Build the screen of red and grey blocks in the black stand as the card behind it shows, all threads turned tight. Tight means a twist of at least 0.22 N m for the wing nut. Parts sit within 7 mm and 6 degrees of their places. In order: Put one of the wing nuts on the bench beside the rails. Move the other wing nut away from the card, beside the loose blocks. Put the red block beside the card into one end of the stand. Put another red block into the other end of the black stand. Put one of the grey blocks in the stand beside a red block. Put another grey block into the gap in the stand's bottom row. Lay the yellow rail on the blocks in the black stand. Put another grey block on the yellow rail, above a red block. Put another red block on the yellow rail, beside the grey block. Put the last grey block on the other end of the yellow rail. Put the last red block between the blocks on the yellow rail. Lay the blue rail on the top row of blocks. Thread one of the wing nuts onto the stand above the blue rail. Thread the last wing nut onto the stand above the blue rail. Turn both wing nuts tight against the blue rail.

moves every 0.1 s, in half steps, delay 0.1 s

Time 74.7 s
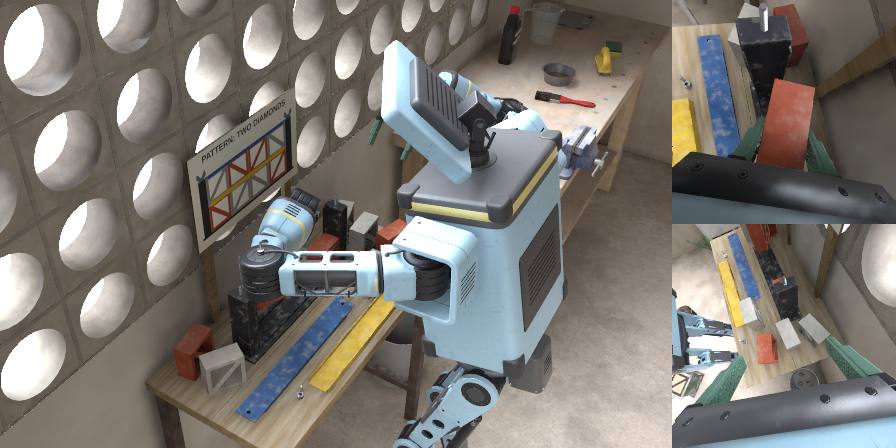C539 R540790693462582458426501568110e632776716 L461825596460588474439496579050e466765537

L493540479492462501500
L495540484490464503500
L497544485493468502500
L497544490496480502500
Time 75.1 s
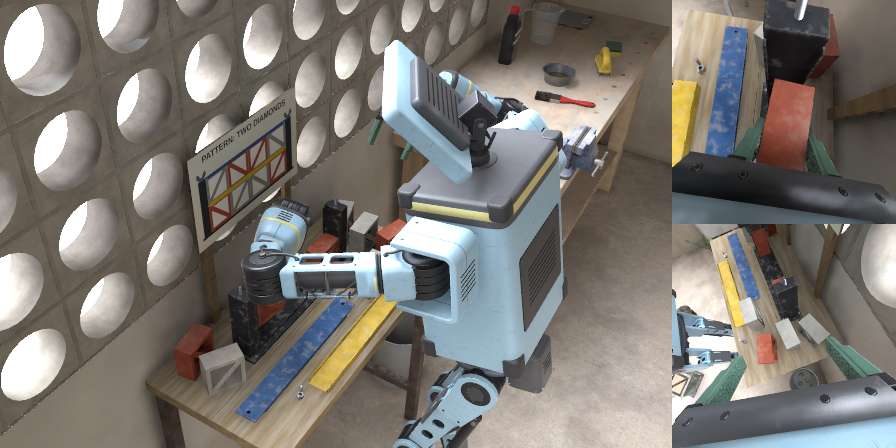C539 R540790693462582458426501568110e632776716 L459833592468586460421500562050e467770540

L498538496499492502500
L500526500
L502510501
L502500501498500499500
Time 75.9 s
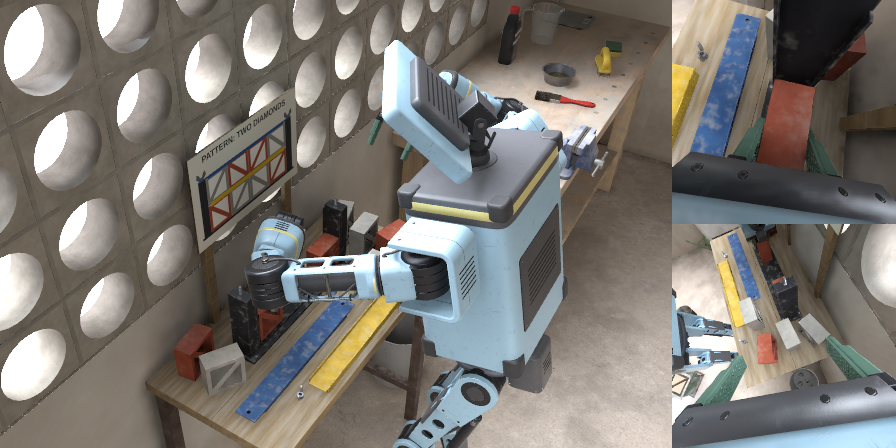C539 R540790693462582457426501568110e632776716 L458842591472585455416501554050e468775541

hold
hold
L500504500
L500510500
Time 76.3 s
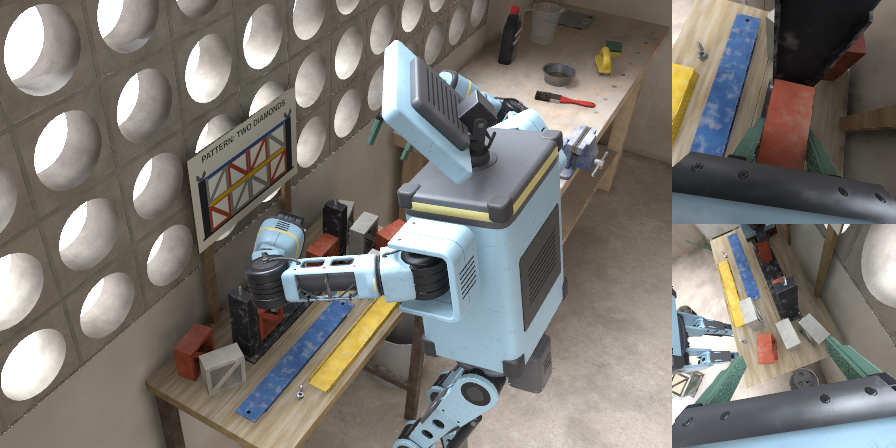C539 R540790693462582457426501568110e632776716 L458843591472585455416500554050e468775542

L500512497500500500500
L496508495
L493504489
L491500488
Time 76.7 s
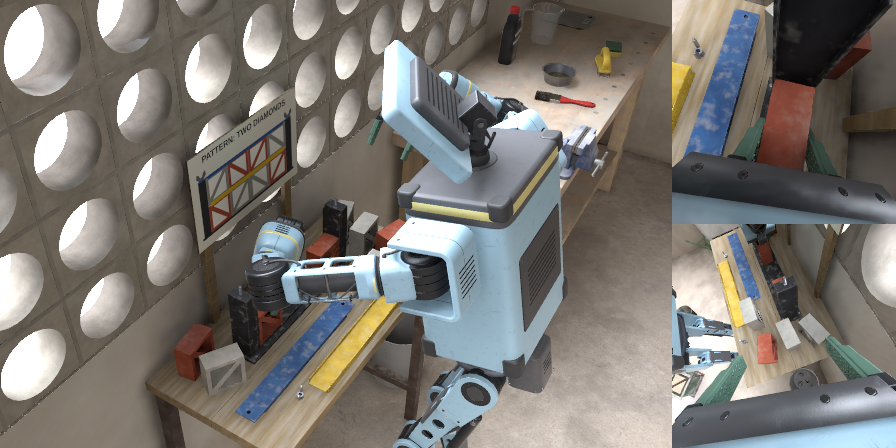C539 R540790693462582457426501568110e632776716 L458845590472585455416500554050e468777541

L493498489
L495500491
L498500493
L500498497
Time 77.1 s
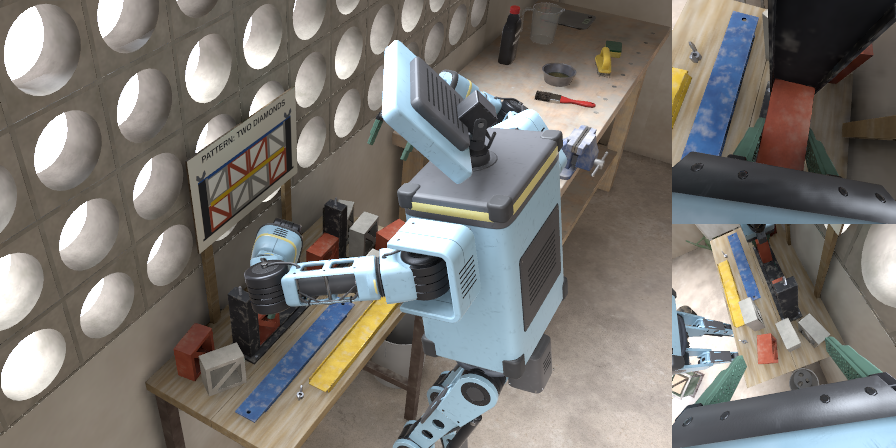C539 R540790693462582457426501568110e632776716 L456846588472585456416500554050e468776539

hold
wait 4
L500500500500500500518
hold
hold
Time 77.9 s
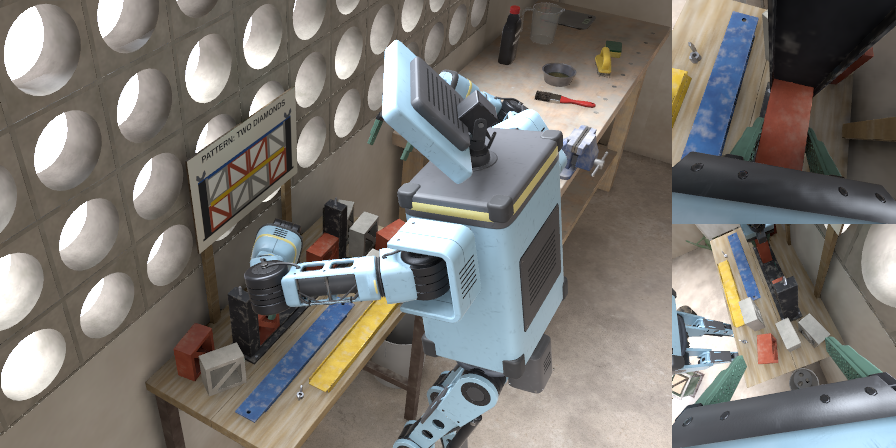C539 R540790693462582457426501568110e632776716 L456845588472585456416500554068e468776538

hold
hold
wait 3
L509476512
L514452524500502500500
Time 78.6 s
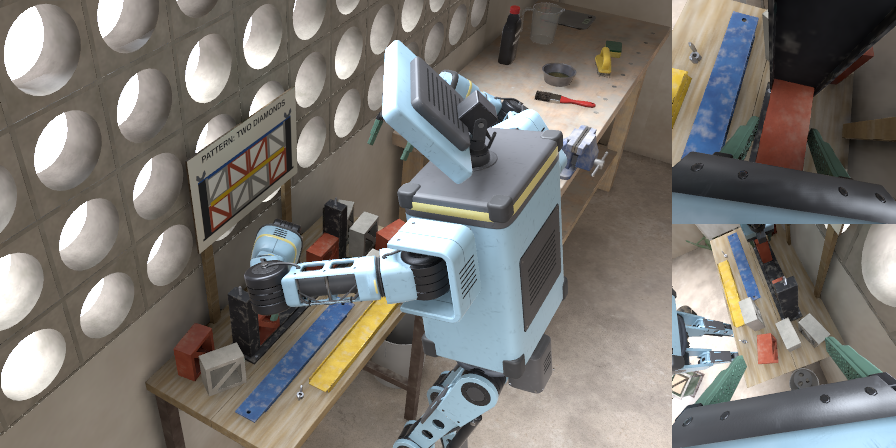C539 R540790693462582457426501568110e632776716 L456846588472585455416500554068e468777538

L518438529502508501500
L517438524503514500500e493452509
L510446510504524498500e489440494
L504458498505532496500e491452475
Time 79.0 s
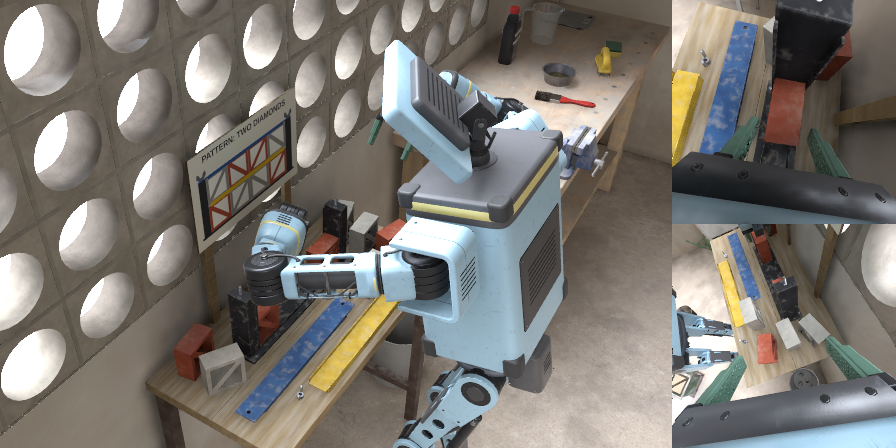C539 R540790693462582457426501568110e632776716 L460834593469585458419499558068e467770541

L502468491504536495500
L501468493504538495500
L501472493504538495500
L501472493505536496500
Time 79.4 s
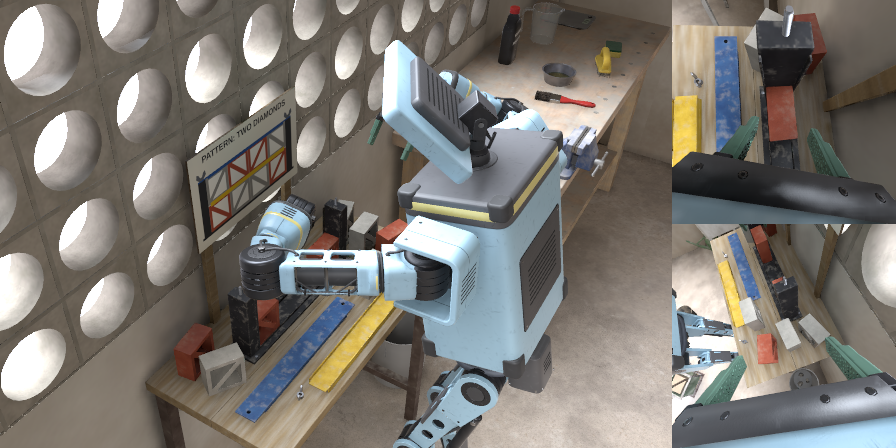C539 R540790693462582457426501568110e632776716 L460825592461588472440499580068e465761532

L502474491504536498500
L502476491502536497500
L502478491502536494500
L501478493502536494500
